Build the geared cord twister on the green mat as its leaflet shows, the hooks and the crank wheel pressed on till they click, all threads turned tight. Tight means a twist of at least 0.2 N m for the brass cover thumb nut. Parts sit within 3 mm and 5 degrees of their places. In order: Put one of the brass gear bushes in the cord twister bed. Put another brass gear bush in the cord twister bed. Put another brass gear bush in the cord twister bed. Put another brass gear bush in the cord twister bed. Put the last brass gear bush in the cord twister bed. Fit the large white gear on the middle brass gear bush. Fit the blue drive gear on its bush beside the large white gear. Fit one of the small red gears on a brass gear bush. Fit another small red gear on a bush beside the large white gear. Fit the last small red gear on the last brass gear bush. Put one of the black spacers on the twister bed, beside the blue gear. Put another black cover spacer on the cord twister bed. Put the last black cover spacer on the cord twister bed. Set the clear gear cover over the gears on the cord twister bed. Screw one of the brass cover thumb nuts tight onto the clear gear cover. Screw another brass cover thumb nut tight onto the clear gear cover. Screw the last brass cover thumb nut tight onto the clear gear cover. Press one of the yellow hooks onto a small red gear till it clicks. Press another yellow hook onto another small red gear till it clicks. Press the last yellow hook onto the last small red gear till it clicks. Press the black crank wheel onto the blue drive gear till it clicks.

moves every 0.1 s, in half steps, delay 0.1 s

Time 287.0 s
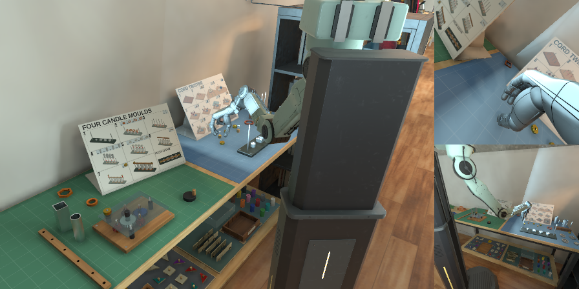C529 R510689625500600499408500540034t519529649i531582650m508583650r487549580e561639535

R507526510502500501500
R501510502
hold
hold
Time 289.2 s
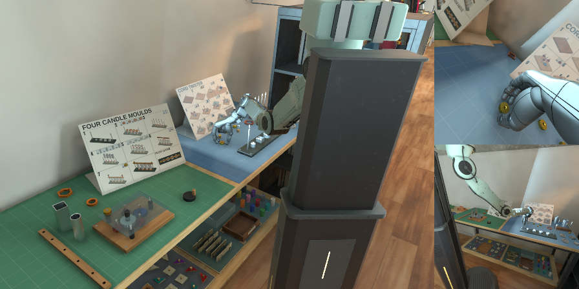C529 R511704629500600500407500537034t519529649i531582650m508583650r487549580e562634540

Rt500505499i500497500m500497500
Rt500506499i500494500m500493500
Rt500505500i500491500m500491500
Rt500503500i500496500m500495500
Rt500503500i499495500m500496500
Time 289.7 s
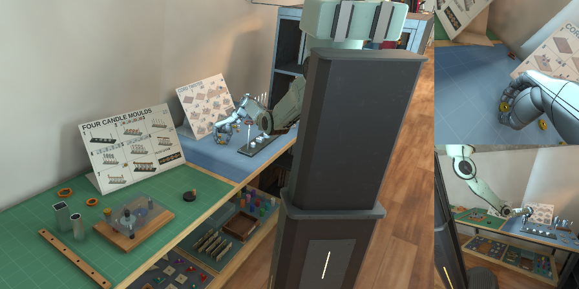C529 R511704629500600500407500537021t519535649i531575650m508575650r487549580e562634540

Rt501506498i499497499m500497498r500500499
Rt502520494i498491497m500490496r500500497
Rt504533487i498485494m499485493r500500496
Rt504536485i497483493m499483492r500500496
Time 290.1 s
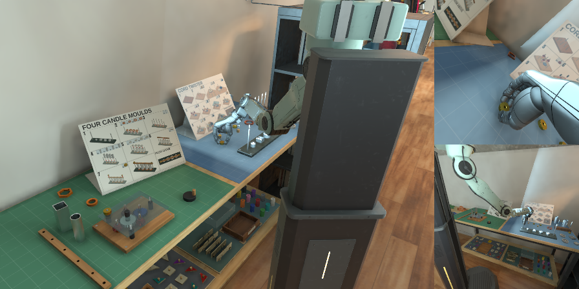C529 R511704629500600500407500537017t520537648i531573650m508573649r487549578e562634540

R500498500i497482493m499482492r500500497
R500494500r500500497
R500486500r500500497
R500472500r500501497
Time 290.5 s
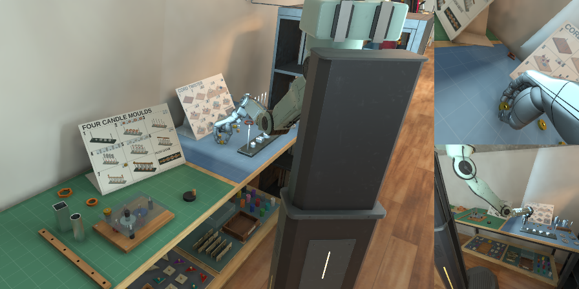C529 R511703629500600500407500537016t520538648i531573649m508573649r487549573e562634540

R501454498t503533486m499483492r500501497
R493436488500496500500
R481420472500488500500t503532487i497483494m499484492r500501497
R469420456498478499500
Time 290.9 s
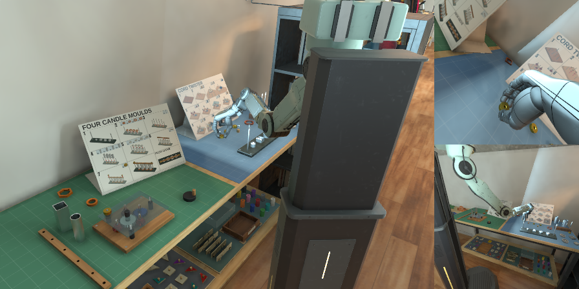C529 R510691627500600501406499535016t520538648i531573649m508573649r487550570e562636538

R457434440498470499500t503531488m499484493r500501498
R449452427498464499500t503530488i497484494r500501499
R445466419498462499500t502530489
R441476416498462499500t502529489m499485493
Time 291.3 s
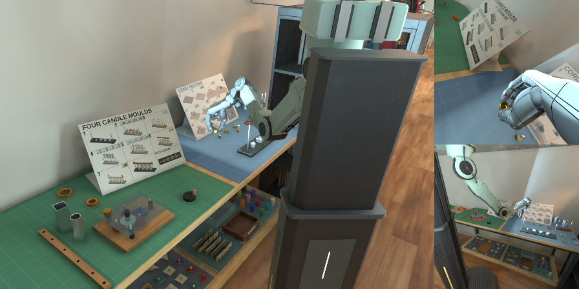C529 R501678613500600501401500512016t520538648i531573650m508573650r487551567e558638535

R440486414498462499500
R438492413498462501500
R438496413498462501500
R440498414498462499500
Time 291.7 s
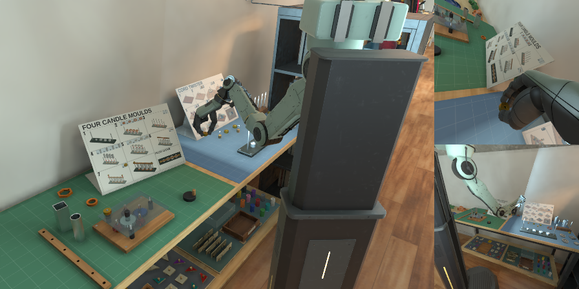C529 R488675595500600501401500484016t519538648i530573650m508573650r487551567e552640529

R440500414498462499500
R438502413498462499500
R440500414498462499500
R440500414498464501500
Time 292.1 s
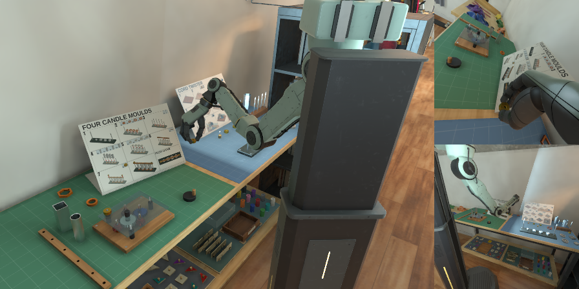C529 R474675575500600501410501456016t519538648i530573650m508573650r487551567e545641524

R440500414498464501500
R442500412498464499500
R442498414498464499500
R442498414498462501500
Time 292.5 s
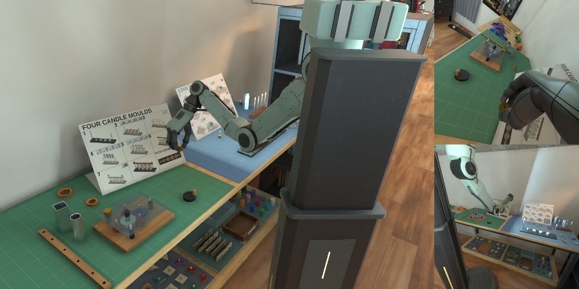C529 R461675556500600501426501433016t519538648i530573650m508573650r487551567e537641519

R442500414498462501500
R442500412500464500500
R444500413500464500500
R447500411499464502500
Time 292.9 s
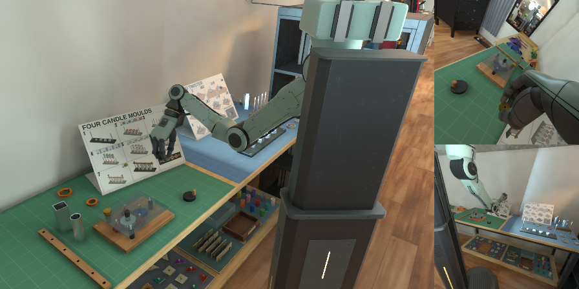C529 R448675536500600501449501414016t519538648i530573650m508573650r487551567e526637514

R451500411498464501500
R454500407498464499500
R457502406500464500500
R462504403499464502500
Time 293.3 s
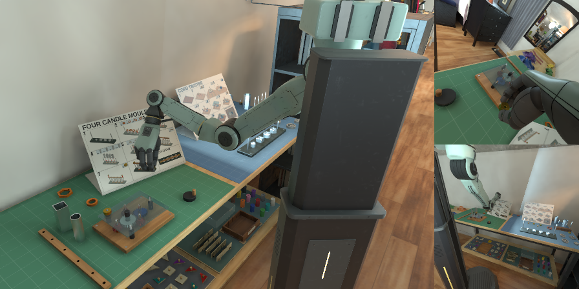C529 R437675516501600500475500403016t519538648i530573650m508573650r487551567e515632507

R468504403499464502500
R475504401500464500500
R479504400498464499500
R488506399498464501500
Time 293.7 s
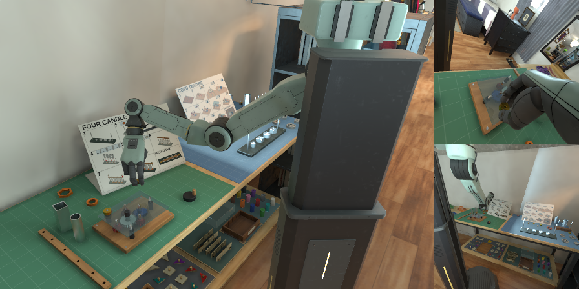C529 R430676494500600501503501400016t519538648i530573650m508573650r487551567e506628498

R495508396499464502500
R503510397500464500500
R509510398500464500500
R508510400500466500500
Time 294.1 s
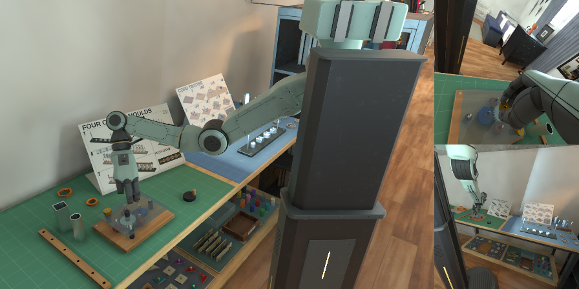C529 R429679471500600501531500405016t519538648i530573650m508573650r487551567e500625486

R509510405498466499500
R508510423498472499500
R504516449500482500500t501529490
R502514473499492502500
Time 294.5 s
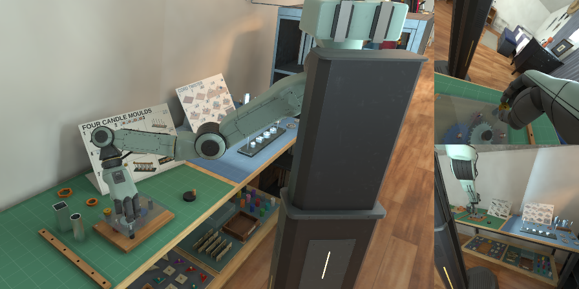C529 R431681452500600501552500415016t519538648i530573650m508573650r487551567e497622474

R502506492498498501500
R502500501t503528489i498486495
hold
Rt503526490i498487495m499486493
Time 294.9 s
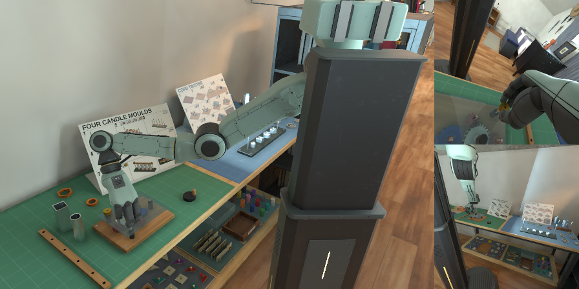C529 R431683450500600500554500416016t518538648i531573649m508573650r487551567e496622472

R500502500t503527490m499485493
R502506501t503528489i498486495
R502508501t504531488m500484493
R502508501i497485495
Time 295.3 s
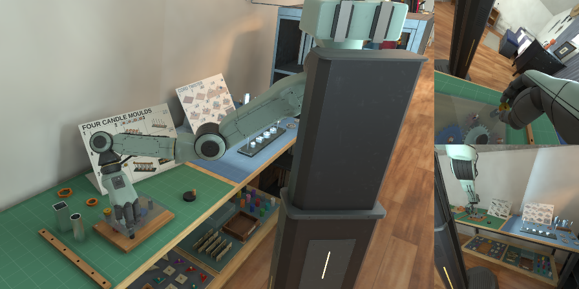C529 R432684450500600500554500416016t518538648i531572649m507573649r487551567e496622472

R500508500
R500508500t504530489i497486495
R500510500
R500512500t504528490m498485493
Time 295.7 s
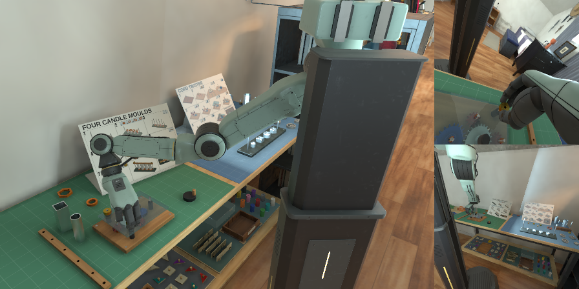C529 R432686450500600500554500416016t518538648i531573650m509573650r487551567e496622472

R500510500t503527490i498487495
R500508500t503526490m499486493
R502508501t503526491
R502506501t503527490
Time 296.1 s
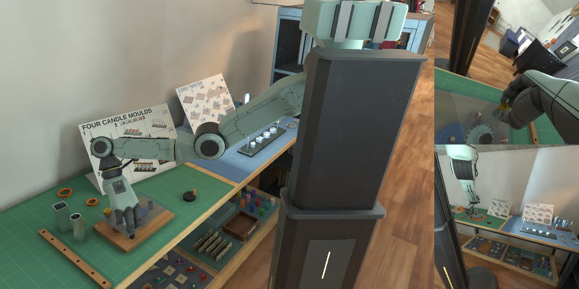C529 R432688450500600500554500416016t518537648i531572649m507573649r487551567e496621472

Rt504529489i497487495m500485493
R500500500
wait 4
R502502501
hold
Rt504530489i498486495
hold
hold
R502502501500524500500
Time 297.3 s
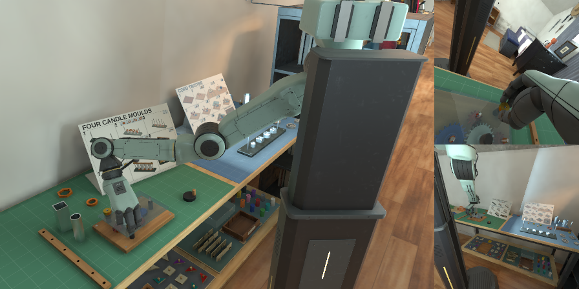C529 R432689450500600500554500416016t519537648i531572649m508573649r487551567e496621472

R502502501500550500500
R504502501500560500500
R504502501500566500500t503529489i497487495
R502502501500572500500
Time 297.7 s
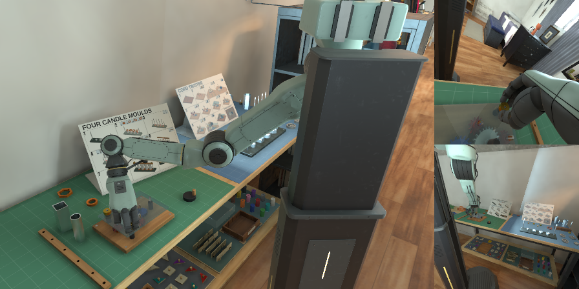C529 R432689450500600500526500404016t519537648i531572649m509573649r487551567e504631474

R502502501500576500500
R502502499500578500500
R504502499499578502500
R502502499499578502500
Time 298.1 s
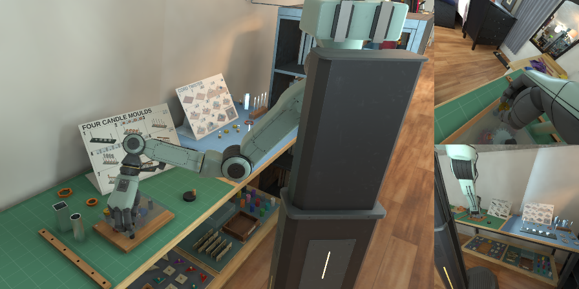C529 R432689450500600501470501405016t519537648i531572649m509573649r487551567e520645475

R502502499500576500500t505530489i498486495
R502502499500574500500
R502502499499570502500
R502502499499566502500
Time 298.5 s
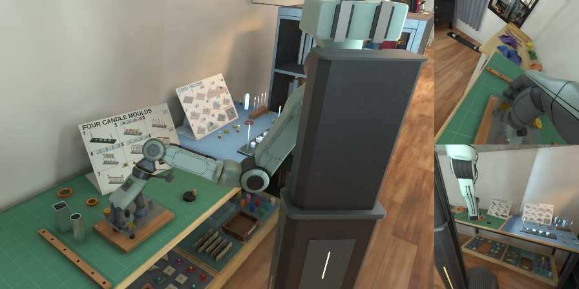C529 R432689450501600500422500437016t519537648i532572649m509573649r487551567e535653472

R502502499502564501500
R502502499502564501500
R502502499500564500500t504528489i497487495
R502502499500566500500
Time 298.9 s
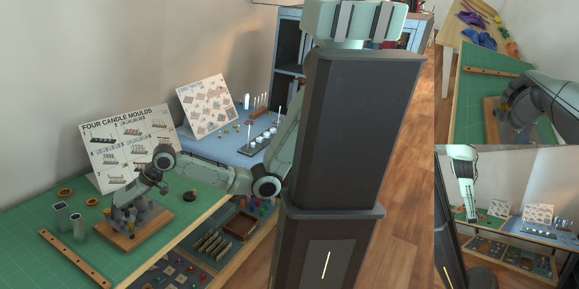C529 R432689450500600500402500482016t519538648i532572649m509573649r487551567e543656468

R502502499502566501500
R501502498502566499500
R501502498501568498500t504529489i496486495m498484493
R501502498500568500500
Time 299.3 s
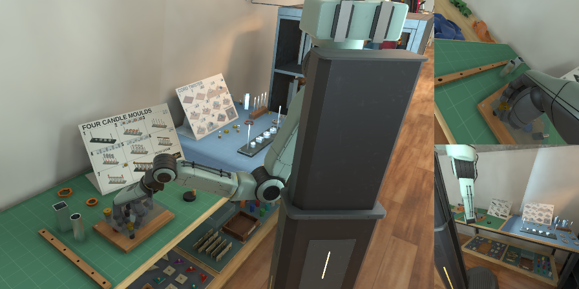C529 R432689450500600499405500532016t520538648i532573649m509573649r487551567e542656463

R501502498502572501500t504530489i497485495
R501502498502576499500t504531488
R500502500501576498500
R500502500501578498500
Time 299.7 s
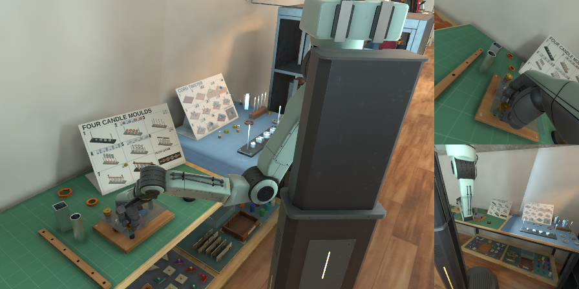C529 R432689449499600500437500577015t520538648i531573650m507572649r487551567e534651456

R500502500501580498500
R500502500501554498500t503529489m500486494
R500502500501520498500
hold
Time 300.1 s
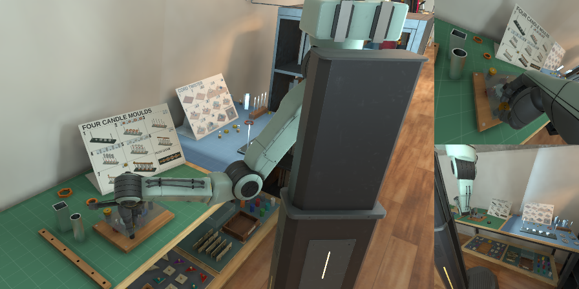C529 R432689449499600500485500599015t520538648i532573650m507572649r487551567e521643450

hold
R500502500501496498500t501518494i498491497m500492496
R500502500501494498500t500503499i500498499m500498499
R500502500498494499500t500499500i500501500m500501500
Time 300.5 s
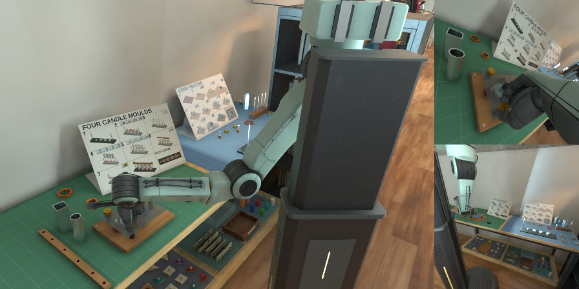C529 R432689449500600500486500599016t520538648i532573650m507573649r487551567e520642449

R500502500498488499500
R501502498500460500500t500499500i500501500m500501500
R501502498500432500500
R502500499500422500500t500497500i500503500m500503500
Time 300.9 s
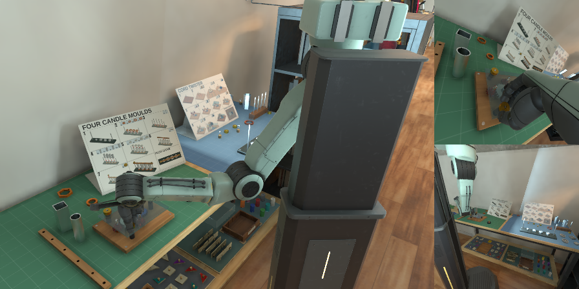C529 R432689449500600500471500596020t520535648i532575650m507575649r487551567e524645451

R502500501499420502500m500503500
R502500501499422502500t500499500
R502500501499426502500r500499502
R500500500499430502500i499501500r500498505
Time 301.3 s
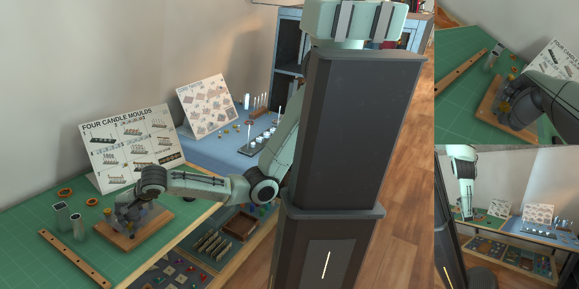C529 R432690449501600500422500562026t520533648i532578650m507578650r487551567e538653459

R499500502498432501500m501501500r500498506
R501500502498434501500r500499505
R502500501499436502500r500499505
R500500500500436500500r500500505
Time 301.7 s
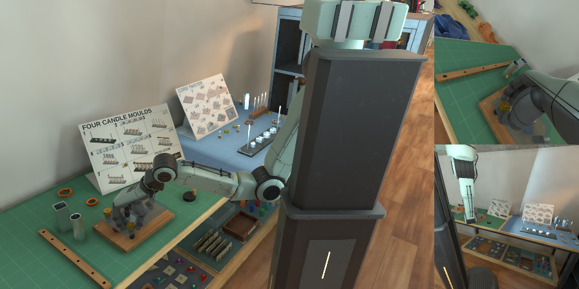C529 R432690449500600500401500514026t520533648i531579650m508579650r487549574e544656465

R499500502498436499500r500500503
R499500502498436499500
R499500502498436499500r500500501
R499500502498434499500
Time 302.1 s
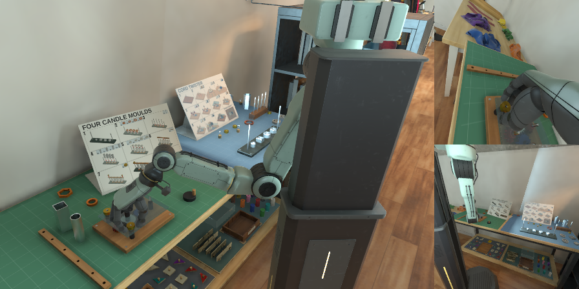C529 R432690449500600501406500465026t520533648i531579650m508579650r487549578e542656469

R499500502498430499500
R499500502498428499500r500500501
R499500502499424498500
R498500501499420498500
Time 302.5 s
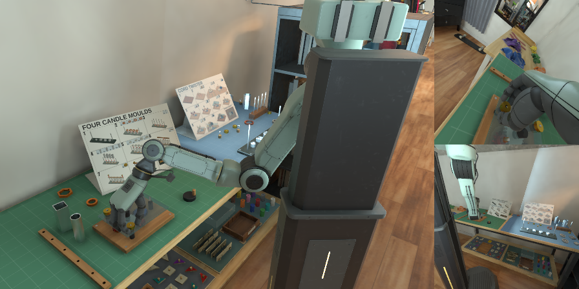C529 R432690450499600500437500422026t520533648i531579650m508579650r487549579e532651473

R498498501500420500500
R499498502501422498500
R500498500499424498500
R500498500499430498500
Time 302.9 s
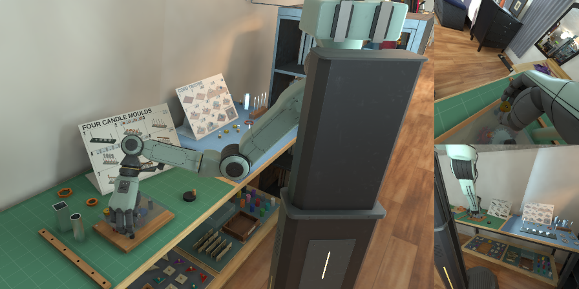C529 R432690450499600500493500400026t520533648i531579650m508579650r487549580e515641475

R498498499501436498500
R498498499501440498500t499500501
R500498500500448500500
R502498501502472501500
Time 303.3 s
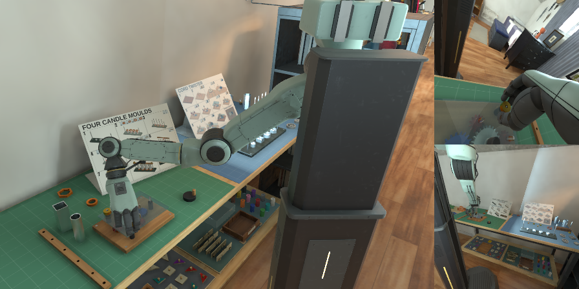C529 R432690450500600499543499410026t520534648i531579650m508579650r487549580e499625473

hold
R500498500500500500500
hold
hold
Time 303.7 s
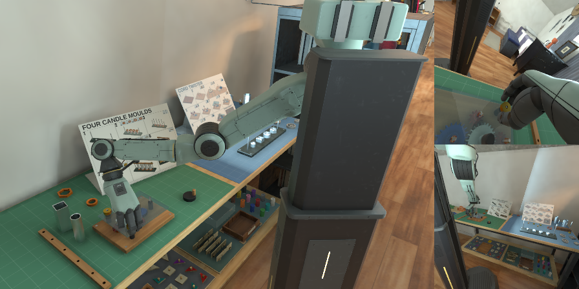C529 R432690450500600500554500416026t519533649i531579650m508579650r487549580e496621472

R500502500500502500500t500504499i500498500m500498500
R500500500500504500500t500506499i500495500m500496500
R500500500500506500500t500506500m500496500
R500500500500506500500t500499500i500495500m500496500
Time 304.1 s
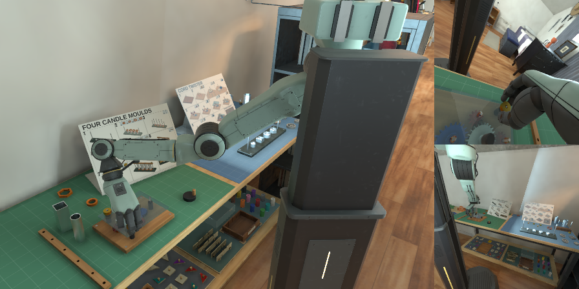C529 R432690450500600500553500415022t519536649i531577650m508577650r487549580e496622472

R502500501500506500500t501507498i499497499m500497499
R502500501500510500500t503522493i498491497m500491496r500500497
R500500500500530500500t505535486i497486494m499485492
R502500501500550500500t505537484i498484494m499483492r500500496
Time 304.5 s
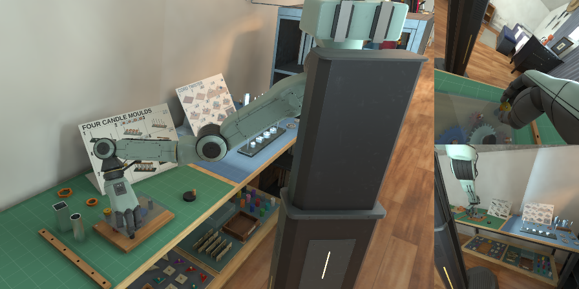C529 R432690450500600500548500412018t519537648i531573650m508575650r487549579e498624473

R502498499500558500500t504537484i497482493m499483492r500500497
R502498499500566500500t504536485r500500497
R502500499500574500500r500500497
R502498499499576502500t504535485m500483493r500501497
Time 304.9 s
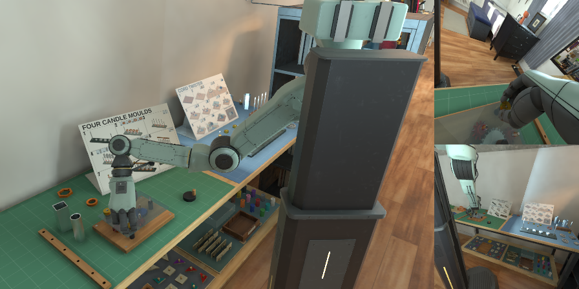C529 R432690450501600500506500400016t520539648i530574649m507574649r487549574e510637475

R502498499499576502500t504534485m500484493r500501497
R502500499499576502500t503533486i498483494r500501497
R501500498500576500500
R501498498500572500500t503532487i498484494m500484493r500501497
